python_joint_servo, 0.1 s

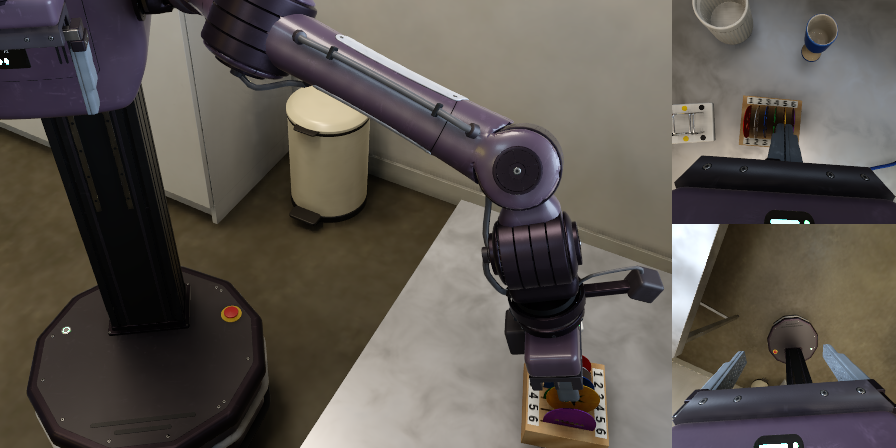R joints 148 1 -102 87 -84 58 173, 372 62 318, 0 0 -100, 0 -100 0, 110. L joints 106 10 118 51 51 32 87, 611 586 77, 12 32 -94, 94 -34 0, 0. Torso joints 665. Camera 1004 284 735, -71 10 -70, 13 99 0
right.servo_j([2.582, 0.011, -1.782, 1.519, -1.465, 1.018, 3.016])
right.gripper.move(0.110)
left.servo_j([1.849, 0.169, 2.066, 0.892, 0.895, 0.565, 1.512])
left.gripper.move(0.000)
torso.move(0.665)

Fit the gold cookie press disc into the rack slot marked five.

left.servo_j([1.844, 0.166, 2.067, 0.897, 0.891, 0.558, 1.511])
